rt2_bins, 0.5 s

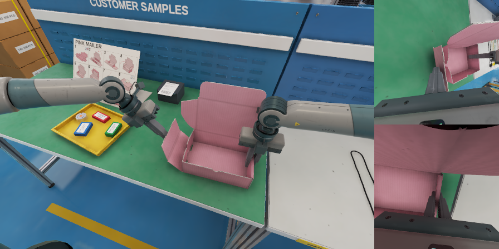R 545 -121 32, 1 -1 -100, -4 -100 1, 9. L 546 205 95, 13 -56 -82, -3 -83 56, 0. Base. Head 14 45. Camera 132 21 611, 68 17 -71, 24 -97 0

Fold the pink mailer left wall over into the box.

0 128 128 128 128 128 128 255 127 70 127 154 145 119 158 128 128 128 128 128
